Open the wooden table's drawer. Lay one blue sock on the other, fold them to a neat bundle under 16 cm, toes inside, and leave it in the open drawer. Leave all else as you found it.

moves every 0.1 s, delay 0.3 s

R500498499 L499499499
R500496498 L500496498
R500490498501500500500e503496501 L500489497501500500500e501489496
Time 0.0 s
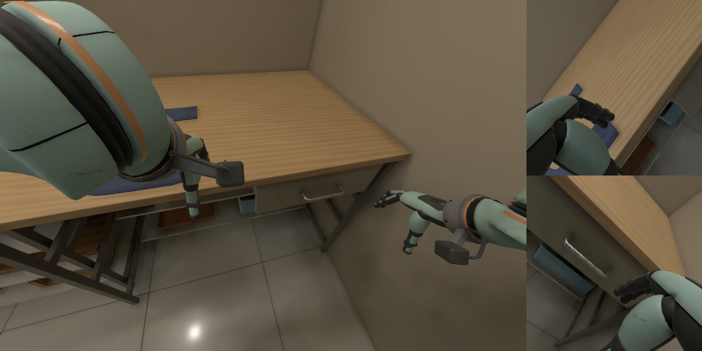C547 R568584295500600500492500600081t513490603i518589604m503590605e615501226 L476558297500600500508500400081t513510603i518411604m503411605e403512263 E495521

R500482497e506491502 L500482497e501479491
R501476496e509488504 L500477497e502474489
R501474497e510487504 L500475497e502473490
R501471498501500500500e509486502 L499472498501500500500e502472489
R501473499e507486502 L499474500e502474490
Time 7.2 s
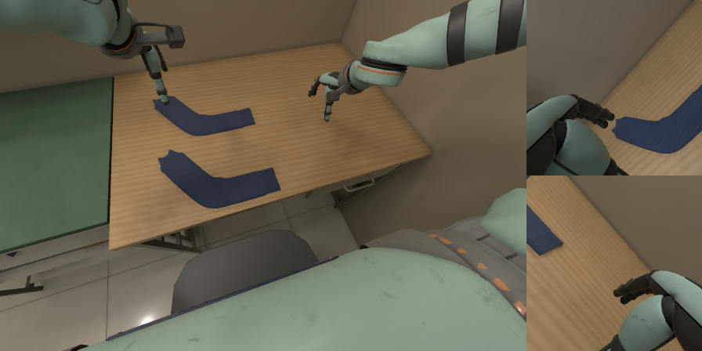C565 R543594348500600500468500595081t513492604i518586605m503587605e595502290 L451568332500600500529500404081t513510603i518411604m503411605e396514268 E483556

R528517466496482502500t500512500i500489500m500488500e511495481
R528517466496483502500t500507500i500493500m500492500
R531514467497486502500t500511499i500495499m500498499e465465503
R532514465497490502500t500501500i500498500m500498500e476479503
R534515463496494503500t500503500i500497500m500496500e495495499
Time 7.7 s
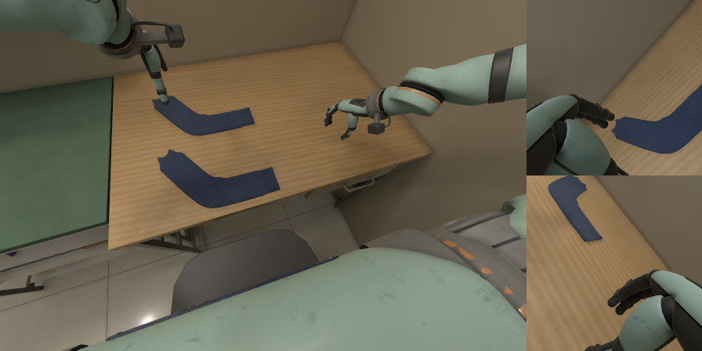C565 R556603332496600493442503581046t513510605i518568606m503568605e610508280 L451567332500600500529500404081t513510603i518411604m503411605e395514268 E483556

R537516463496497504500t501509499i500493500m500495500
R537516463497499504500t502525494i500483496m500491498
R537516463497500503500t500503500i500497500m500498500
R535516464498500503500t499493501i500505501m500501501
R532516469500502504500m500504501
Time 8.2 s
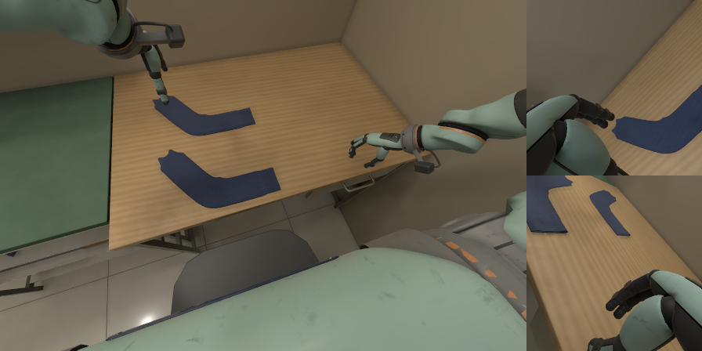C565 R575612313490599488431502572031t513519604i518561605m504563605e605501278 L451567332500600500529500404081t513510603i518411604m503411605e395514268 E483556

R528516476502504505500
R521516487505506507500
R514517496509508507500
R511518500511509507500
R509518502512510507500
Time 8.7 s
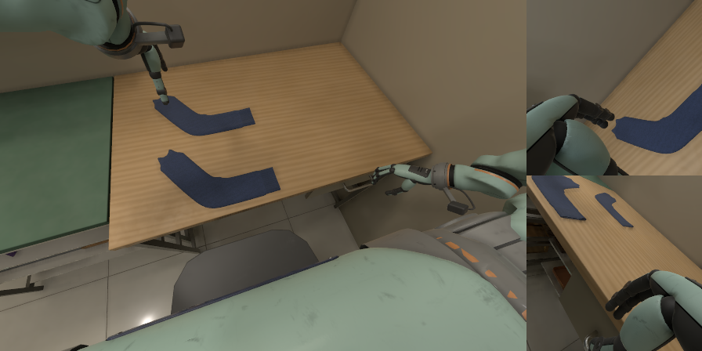C565 R592622298480597490434494575034t512517604i518563606m503563605e613508276 L451567332500600500529500404081t513510603i518411604m503411605e395514268 E483556

R508518503513511506500
R508518502514511506500
R508518502514511506500
R508518502514511505500
R508518503514511504500
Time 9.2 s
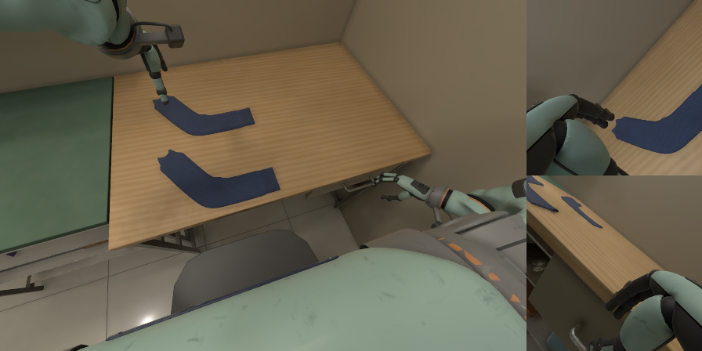C565 R597632300466593516451468581035t512516604i518563606m503563605e624526272 L451567332500600500529500404081t513510603i518411604m503411605e395514268 E483556

R507518503514511504500
R506517503514510504500
R506516503513510503500
R505512501510508501500
R503507500506505500500
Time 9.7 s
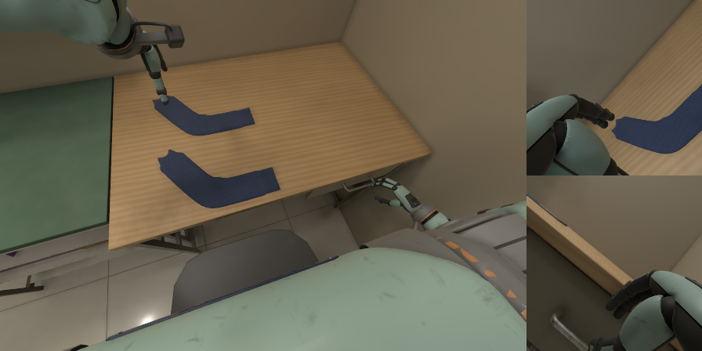C565 R602643303464581547472443577035t512516604i518563606m503563605e629547267 L451567332500600500529500404081t513510603i518411604m503411605e395514268 E483556

R501502500503503500500
R500499499501501500500
R499498499
hold
hold
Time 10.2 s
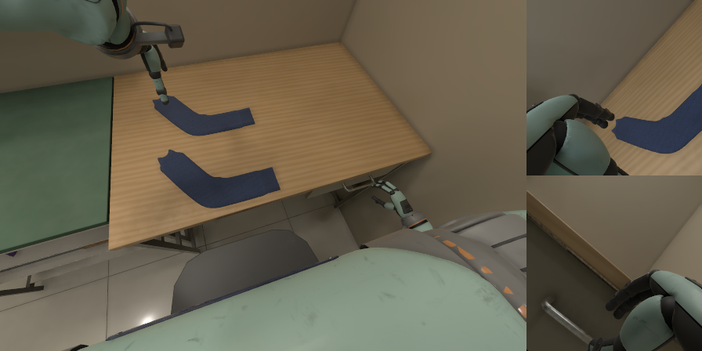C565 R604648304468572561481432571035t512516604i518563606m503563605e630561262 L451567332500600500529500404081t513510603i518411604m503411605e395514268 E483556

hold
R499498499
R499497499
R499497499
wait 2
R498502503
R495507507
R493512511
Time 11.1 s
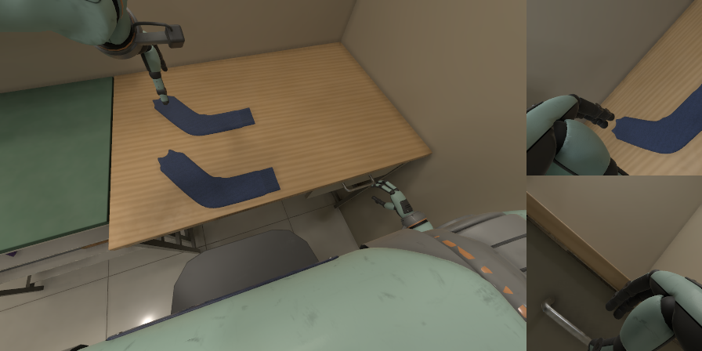C565 R604647304468573561481432571035t512516604i518563606m503563605e630560262 L451567332500600500529500404081t513510603i518411604m503411605e395514268 E483556

R492515514
R493515514
R493514512
R494510508
R496505505
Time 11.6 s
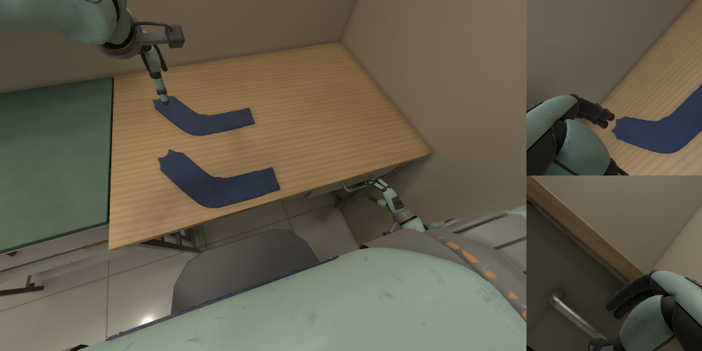C565 R601653310468572561481432571035t512516604i518563606m503563605e629566263 L451567332500600500529500404081t513510603i518411604m503411605e395514268 E483556

R498502502
hold
hold
Rt500503500i500496500m500497500
Rt500506500i500493500m500495500
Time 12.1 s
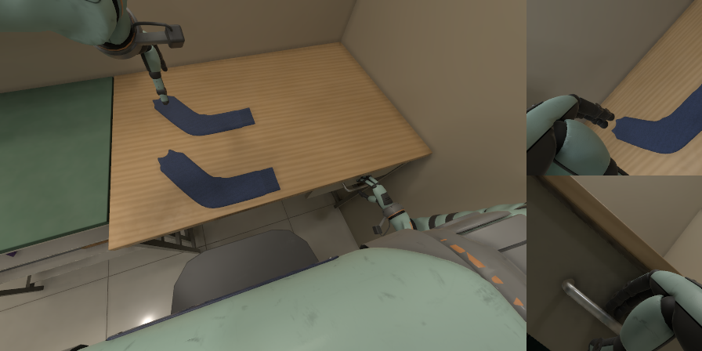C565 R599659314468572561481432571035t512516604i518563606m503563605e627572264 L451567332500600500529500404081t513510603i518411604m503411605e395514268 E483556

hold
Rt500505500i500493499m500495500
Rt500504500i500493499m500495500
Rt500504500i500494500m500495500
Rt500504500i500496500m500495500
Rt500504500i500496500m500495500
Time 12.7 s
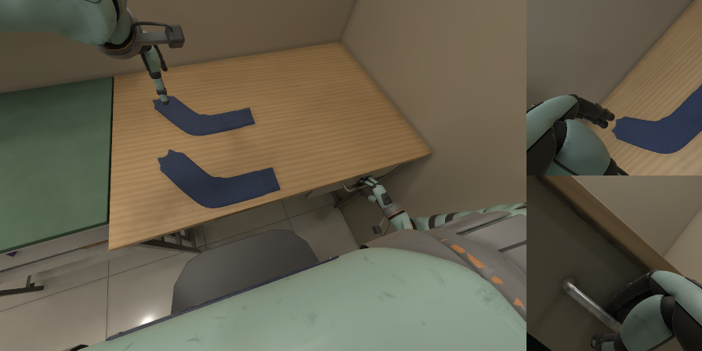C565 R599659314468573561481432571022t512522604i518555605m504557605e627572264 L451567332500600500529500404081t513510603i518411604m503411605e395514268 E483556

Rt500505500i500495500m500495500
Rt500505500i500495500m500495500
Rt500505500i500495500m500495500
Rt500505500i500495500m500495500
Rt500505500i500499500m500495500
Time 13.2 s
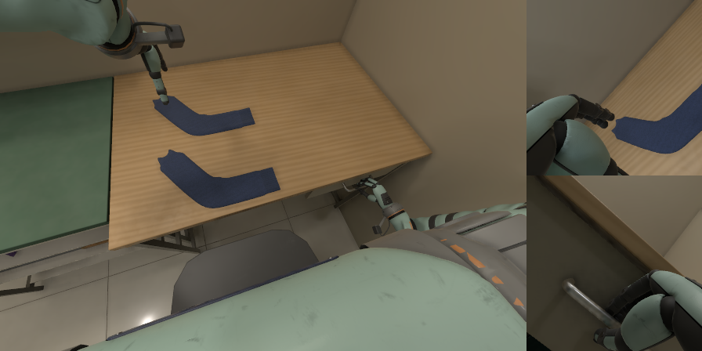C565 R599659314468573561481432571009t513528605i518548606m504550605e627572264 L451567332500600500529500404081t513510603i518411604m503411605e395514268 E483556

Rt500505500i500499499m500496500
Rt501507498i499491497m500498499
Rt503521490i498481492m500495496
Rt505532481i497474486m501491494
Rt505535478i497472484m501490494
R501497496
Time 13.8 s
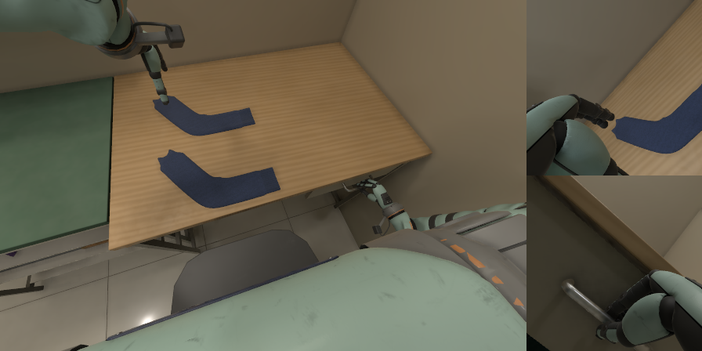C565 R599659314468573561481432571000t513532605i518546607m504543605e627572264 L451567332500600500529500404081t513510603i518411604m503411605e395514268 E483556

R504496486
R508496474m501493496
R512496461i497473484
R515496452
R515496448
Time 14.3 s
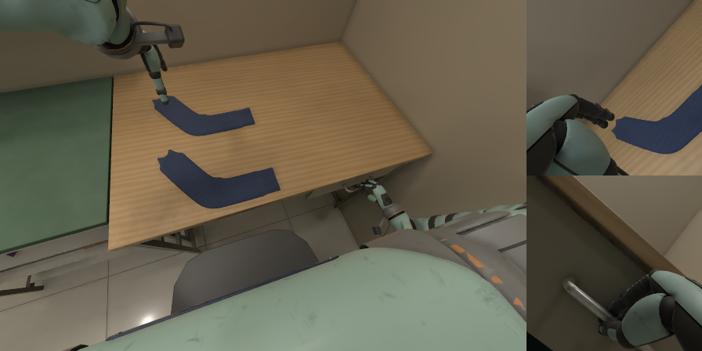C565 R599659312468572561481432571000t512536603i518544606m502540603e627572262 L451567332500600500529500404081t513510603i518411604m503411605e395514267 E483556

R515496447
R516496447
R516496447
R516496446
R515496446
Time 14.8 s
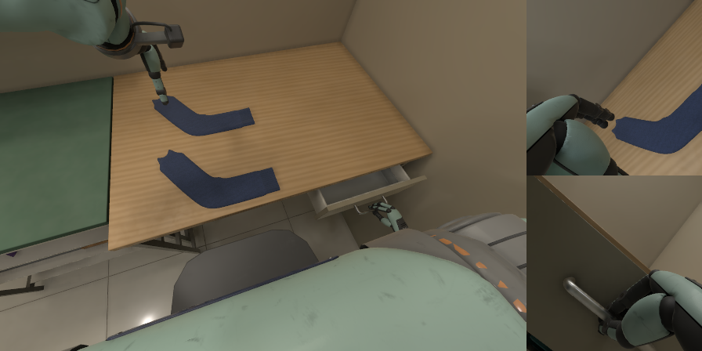C565 R606659290468572561482432571000t513536603i518543606m506540603e629572252 L451567332500600500529500404081t513510603i518411604m503411605e394514268 E483556

R515496448
R513496452
R510496461
R507496470
R504496481
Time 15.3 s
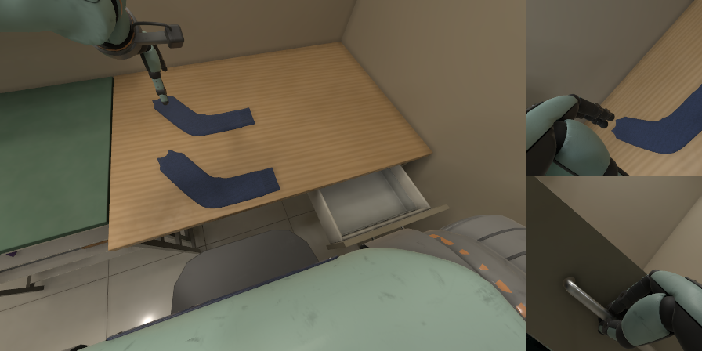C565 R615659264468572561482432571000t513536603i518543606m506540603e628575238 L451567332500600500529500404081t513510603i518411604m503411605e395514268 E483556

hold
hold
hold
R499498499
hold
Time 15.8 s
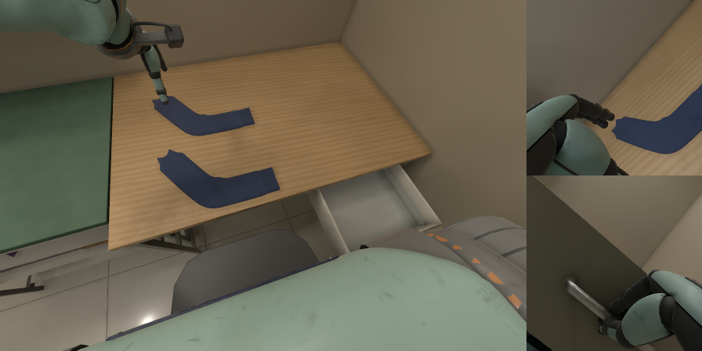C565 R618659253468572561482432571000t513536603i518543606m506540603e626576231 L450567332500600500529500404081t513510603i518411604m503411605e394514268 E483556

hold
hold
R499498499
hold
hold
hold
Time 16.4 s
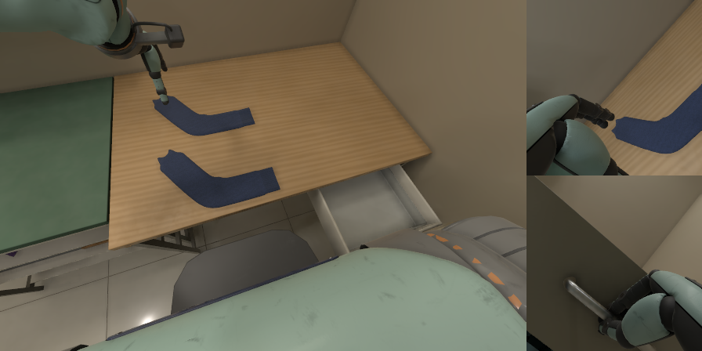C564 R618659253468572561481432571000t513536603i518543605m506540603e626577231 L451567332500600500529500404081t513510603i518411604m503411605e395514268 E483556

Rt505531479m498494496
Rt505531480i497475485m499493496
Rt506530480i497476486m499494497
R500498499t506530480i497475485m502495496
Rt504525485i498480489m501496497
Rt501509495i500493497m500499499
Rt500498500i501502501m499501501
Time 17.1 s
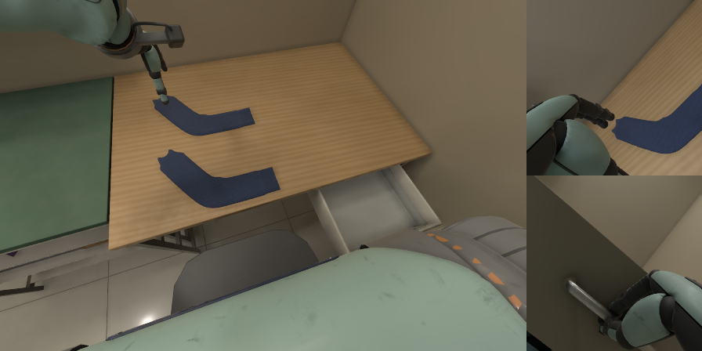C564 R618659253468572561481432571000t512536603i518542605m502538602e626577231 L451567332500600500529500404081t513510603i518411604m503411605e395514268 E483556

Rt500497500i501503501m500502501
Rt500497500i500503500m500503500
Rt500497500i500502500m499503500
Rt500495500i500506499m499507500
Rt500490501i499511500m499514501
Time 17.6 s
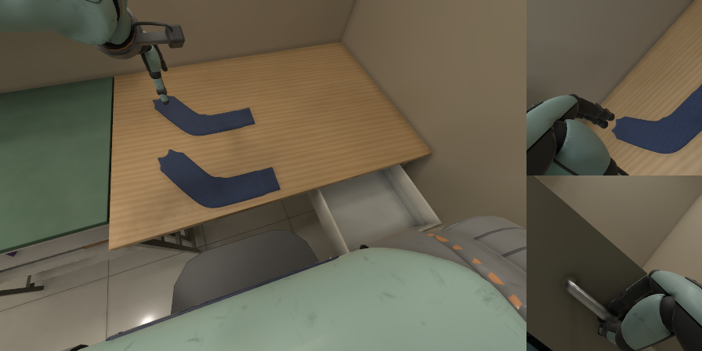C564 R618659253468573561481432571000t513533603i519545606m502540603e626577231 L451567332500600500529500404081t513510603i518411604m503411605e395514268 E483556

Rt500492501m500512501
Ri499506500m501509502
Rt500498501m502503501
R501494495m502501501
R502489490
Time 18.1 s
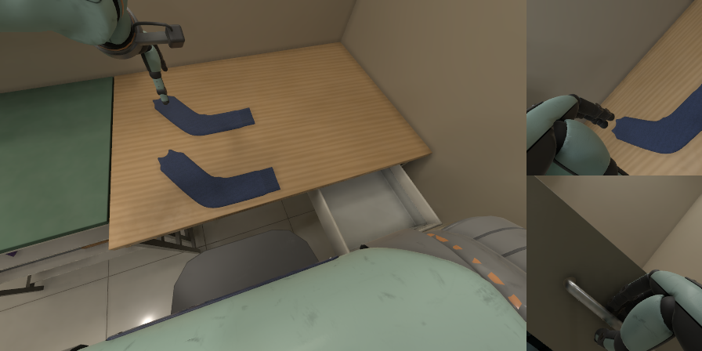C564 R618659253468573561481432571016t513525603i518554606m501552604e626577231 L451567332500600500529500404081t513510603i518411604m503411605e395514269 E483556

R502481487501498501500
R501473487502496501500t500498500i500502500m500503500 Lt500498501i500502501m500502500
R495465491504492503500t500492500i500508500m500508500 Lt500493501i500507501m500508500
R488459496505489505500t500488500i500511500m500512500 Lt500489501i500511501m500512500
R481458502506487505500 Lt500488500i500512500m500512500
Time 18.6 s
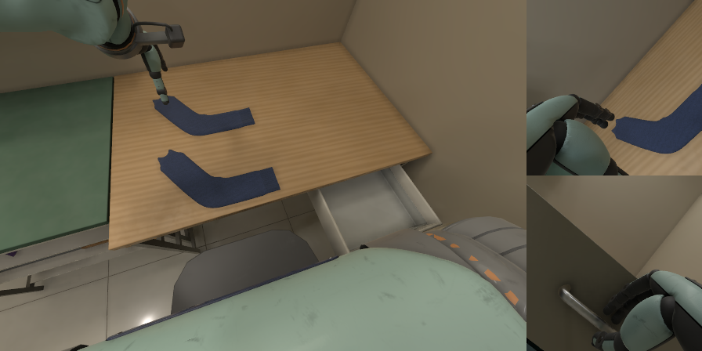C564 R619655250467572561481432571020t513523604i518556606m503555605e628573230 L451567332500600500529500404081t513510603i518411604m503411605e395514268 E483556

R476461508507486505500 Lt500488500i500511500m500512500
R470469517506488505500 L498498500t500489500i500511500m500511500
R465478525505490504500 L498498501500499500500t500491500i500506500m500504500
R462483530505491503500 L498498501t500498500i500501500m500501500
R461486533504491503500 Lt500498500i500501500m500501500
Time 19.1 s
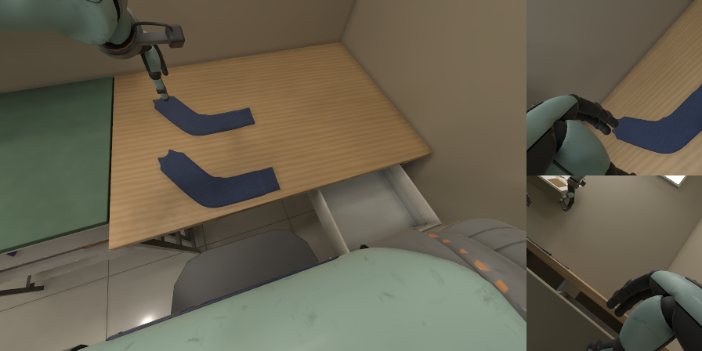C564 R611634249450564558473425560042t512512604i518567606m503567605e632558237 L451567332500600500529500404060t513497604i518425605m503424605e395514269 E483556

R461488533504491503500 L499498500t501484498i500511499m500507499
R460488533504492503500 L498498501500499500500t500499500i500501500m500502500
R460488534504492503500 L498498501t500494500i500504500m500503500
R460488534503492503500 L498497500501499500500t499507500i500496500m500499500
R460488534503492503500 L498497500
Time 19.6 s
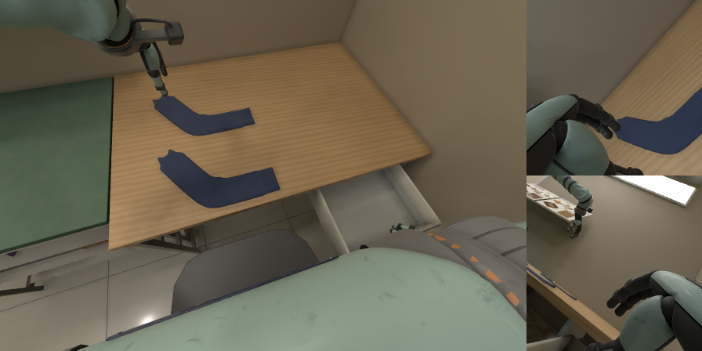C565 R591625266437557553468419549044t513511604i518567606m503567605e632551252 L450567333500600500530500405043t513488604i518433605m504431605e395514269 E483556

R460488533503492503500 L498498501500499500500t500505500m500499500
R460488533503492503500 L499498501
R460488534504493503500 L499498500
R460488534503493503500 L498498500500499500500
R460488534503492503500 L498498501
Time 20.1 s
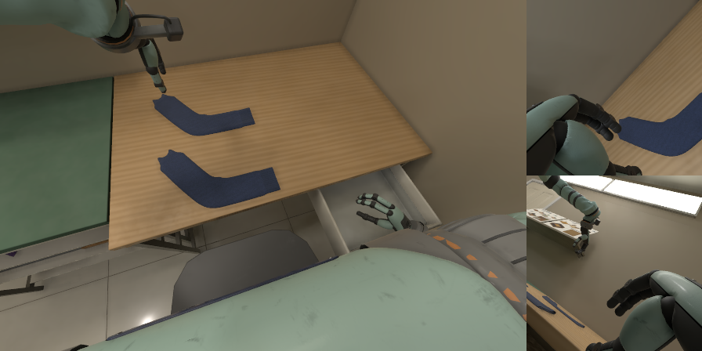C565 R569619284427550546466414539044t513511604i518567606m503567605e631549262 L449567335500600500532500405043t513488604i518433605m504433605e396514269 E483556

R460488534503492503500e494516517 L498498501
R460488534503493503500e492519519 L498498501501499500500
R460488534502493502500 L498499502
R460490535501493501500 L498501503500499500500
R461493537500494498500 L496507505500497500500
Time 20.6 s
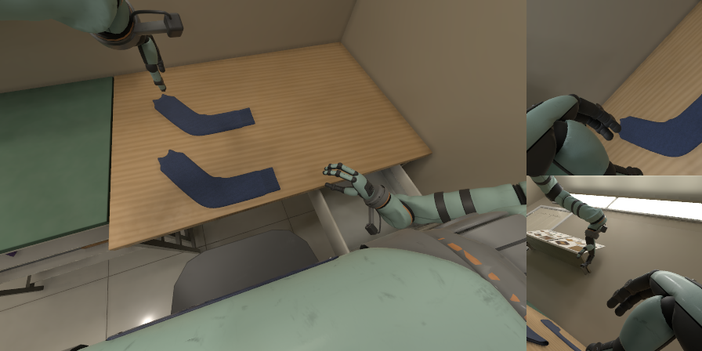C565 R547614303418543538467410529044t513511604i518567606m503567605e629556269 L449566336500600500533500406044t513489604i518433605m504432605e396514269 E483556

R462496538500495495500 L494512508500496500500
R462498539499495492500 L492515511500496500500
R462500539499495490500 L492517512501495500500
R462500540500495489500 L492518513501495500500
R463500540500496489500 L493518513501495500500
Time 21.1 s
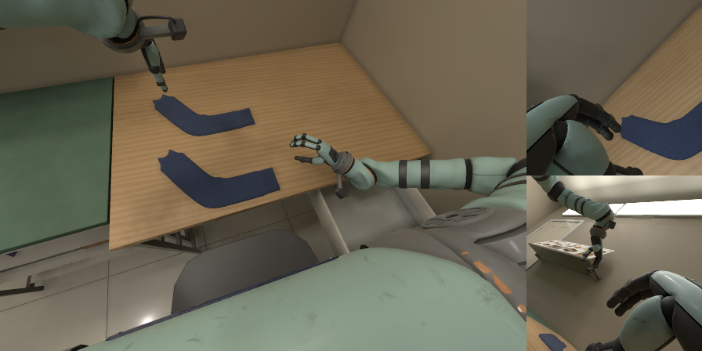C564 R525610323414543528463410524044t513511604i518567606m503567605e622567281 L447570339500600500537500407044t513489604i518433605m504432605e397516271 E483556

R463500539500496490500 L493519512501495500500
R463500538501495489500 L492518512501495500500
R467500534501494488500 L492518512500495500500
R472500529501494487500 L493519511500495500500
R479500521500493486500 L493520511501496500500
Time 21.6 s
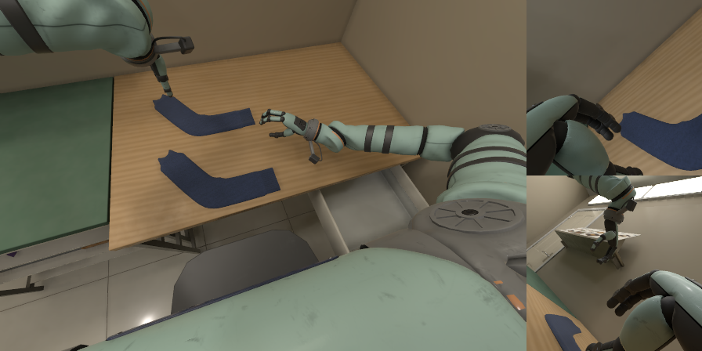C565 R506612344421558519445419520044t513511604i518567606m503567605e607571300 L443581347499600501546501411044t513489604i518433605m504432605e399522275 E483556

R486500514498493484500 L493520511501496500500
R491500510498493483500 L493520510501496500500
R492500509499492483500e462459521 L494520510501496500500
R492500508499492483500e456459519 L494521511501495500500
R492500509499492482500e455467514 L493522511501495500500
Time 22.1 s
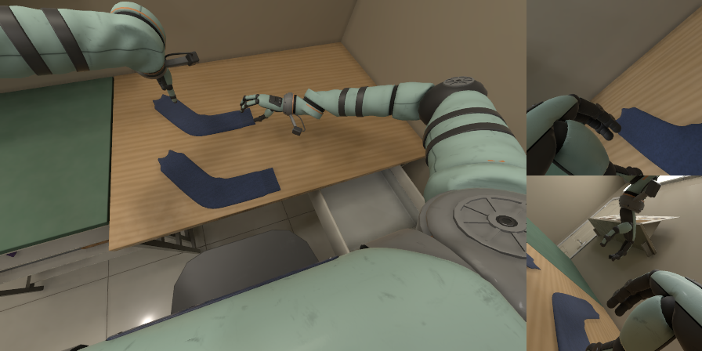C565 R493614358436576509425435512044t513511604i518567606m503567605e589559317 L440592354499600500554501416044t513489604i518433605m504432605e403530280 E483556

R492501509500492482500e456477510 L493520511501496500500
R492502507501492483500e455482507 L493520510500496500500
R492501507501492483500e456487504 L494520510501496500500
R491501507502492483500e456493502 L494521511501496501500
R491502507502492484500 L494520511501496501500
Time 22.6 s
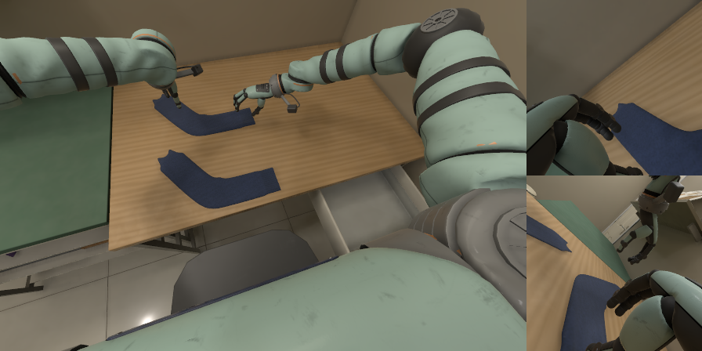C565 R490616364463593499407463499044t513511604i518567606m503567605e568540325 L436605361499600501561501421044t513489604i518433605m504432605e407539283 E483556

R493502506502493485500 L494518509501496500500
R494501503502495488500 L496513506501497500500
R496499501502496492500 L498507504501498500500
R498498500 L499503501
hold
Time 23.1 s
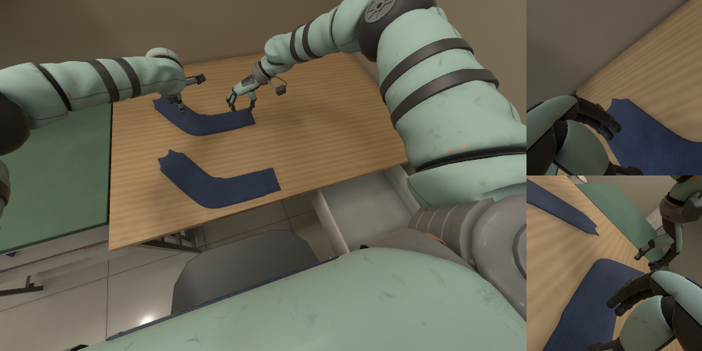C565 R486618368493600498402493484044t513511604i518567606m503567605e546536325 L433617367499600501567502426044t513489604i518433605m504432605e414549287 E483556

R501499498
hold
hold
hold
R501499498
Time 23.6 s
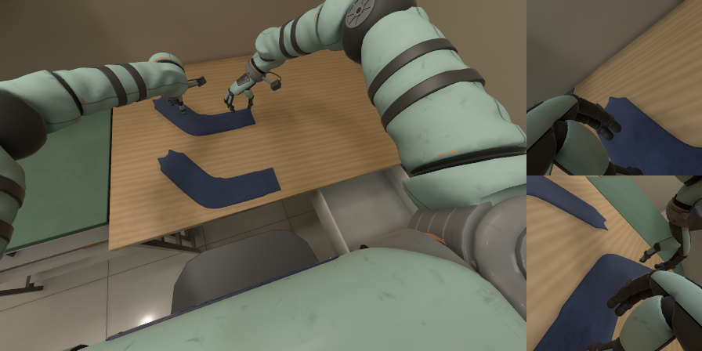C565 R485619369500600500402500480044t513511604i518567606m503567605e542536325 L432619369499600502568502427044t513489604i518433605m504432605e415551287 E483556

R501499497 L501497497
R501499497
L500497498
hold
hold
R500506500 L500506499
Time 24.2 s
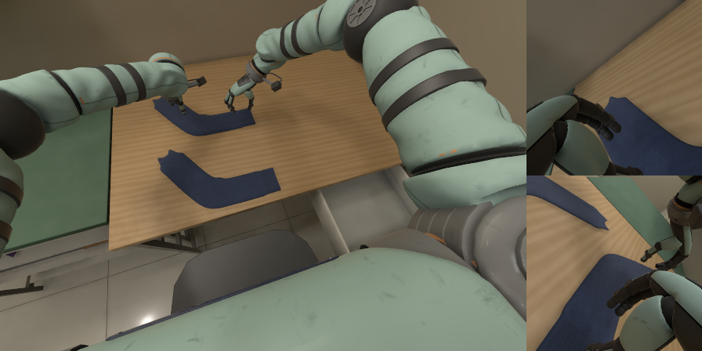C565 R486619369500600500402500481044t513511604i518567606m503567605e542536325 L432619368499600502568502427044t513489604i518433605m504432605e415550287 E483556

R500514501 L501515500499499500500
R500518501501500500500 L501519501
R500519501 L501518500500500501500
R500514499 L501514499
R500508498 L500508498
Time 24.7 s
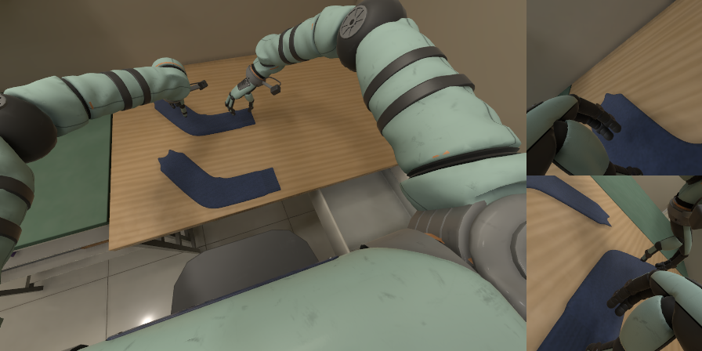C565 R486624370500600500402500481044t513511604i518567606m503567605e541540325 L432624369499600501569501427044t513489604i518433605m504432605e417553288 E483556

R500503498 L500503498
hold
hold
Lt499500500
Ri500501500 L500500498
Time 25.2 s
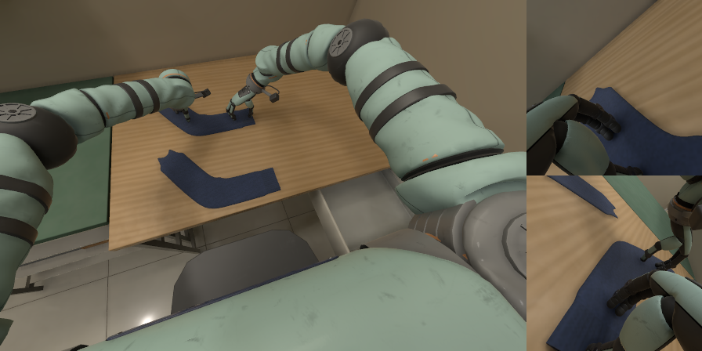C565 R485630370500600500402500481044t512511604i518567605m503567605e540546325 L432630369498600501569502427044t513489604i518433605m504432605e419558288 E483556

R500501498 L500501498
R500502498m500501501 L500502499
Rt500501501
hold
Ri500502500 L499502499t500502500
Rt501501500
Rt501503500i500498500m500498500 Lt500499500i500502500m500503500
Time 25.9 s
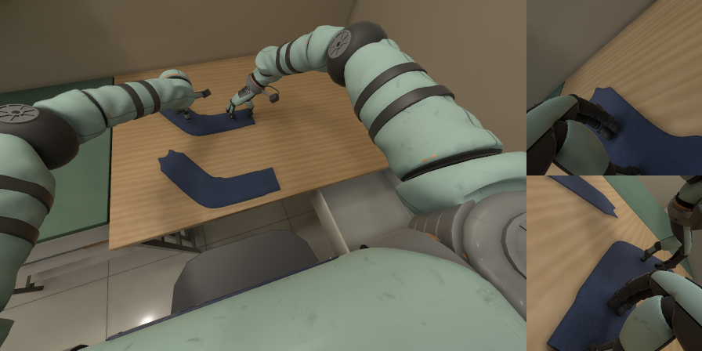C564 R485630371500600501402500481044t512511605i518567605m503567605e539547325 L432630370498600501569502427043t513488604i518433605m504432605e420559289 E483556

R498502498t501507499i500495500 Lt500494500i500504500m500502500
R496502497t502521496i499486498m500493499 Lt501480497i500512498m500506499
R495502497t503535489i499477494m500488497 Lt503467490i499521495m500510497
R495502498t504537485i499475492m500485496 L499502499t504463486i499524493m500513497
R495501498t503525488i500480493m500486496 Lt503472488i499519494m500513497
R496499497t501510496i500489497m500491499 Lt501484494i500514496m500509499
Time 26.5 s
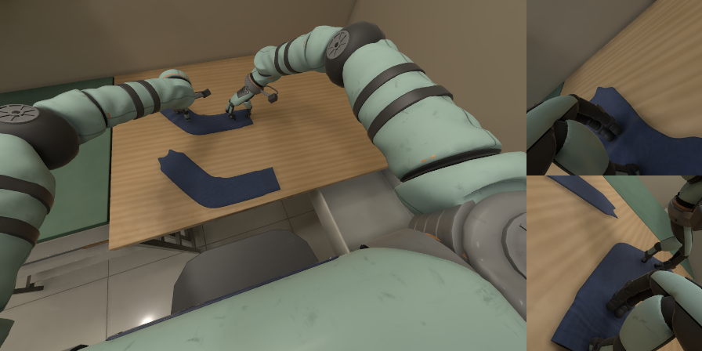C564 R484630370500600501402500481028t513521604i517560605m503563605e539547325 L432630370498600501569502427030t513480603i518440604m504436605e420559289 E483556

R496499496t500507498i500491498 Lt501487495i500513496
R495499497t500505499i500492498m500498501 Lt501488495i500513496
R494500497t500504500i500493499 Lt500491497i500511497m500505500
R494500497t500505499i500492498m500498501 Lt501490496i500512496
R495500497t500507498i500492498m500497500 Lm500505499
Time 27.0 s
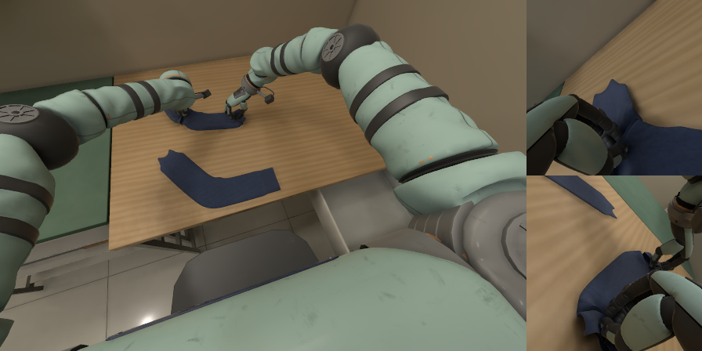C565 R481630370500600500402500481000t515537600i517549603m503549602e537547325 L432630369498600501569502427001t515462600i517449603m503448603e420559288 E483556

R495501497t500505499i500494498m500498500 Lt500491497i500511497
Rt499502500i500496499m500499500 Lt500495499i501509498m500503500
Rt499499501i499498500m500501501 Lt499497500i501507499m500502500
Rt500502500i499496500m500500501 Lt500494498i500509497m500503499
R500501499t501513495i499489496m500495499 Lt501482491i499516493m501508497
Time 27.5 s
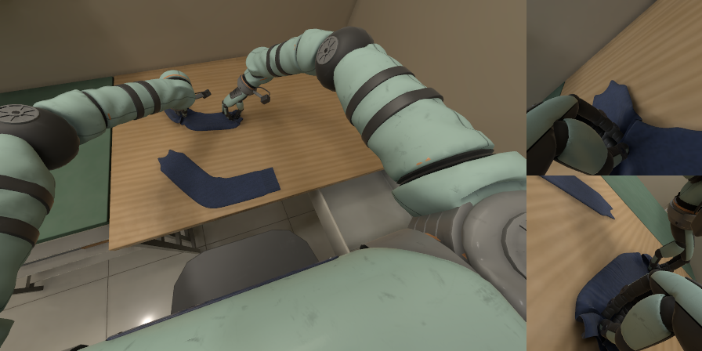C565 R478630369500600500402500481000t514536601i518547604m503547603e535548324 L432630370498600501569502427001t514463601i517450604m503450604e420559288 E483556

R500501499t503525486i499481491m501491496 Lt503473484i499522489m501511495
Rt504528483i499479489m501490495
Rt504528483m501491496 Li499523488m500510495
Rt504528483 Lt503473483
Ri499478488m500491496 Lm500511495
Rt504529482i499477488 Lt503473483i499524488
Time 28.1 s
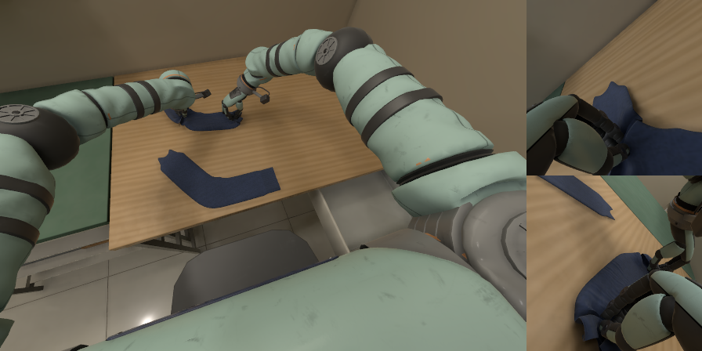C565 R478630369500600500402500481000t514536602i517547604m504545603e535548324 L432630370498600501569502427000t514463602i517451605m504451604e420559288 E483556

Rm499491495
Lt503472483
Rm500491495 Lm502510495
Rt505530482i499476487 Li499525487
Lm502511495
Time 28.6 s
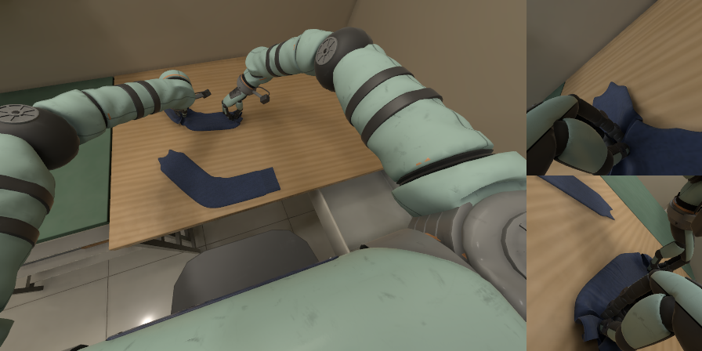C564 R478630369500600500402500481000t513536602i517546605m503543603e535548324 L432630370498600502569503427000t515463602i517451605m502453604e420559289 E483556

Rm501491495
R500500498 L500500498
R500496496 L500496496
R500489492t504530481 L500490492e493489499
R500479487m500490495 L500479488
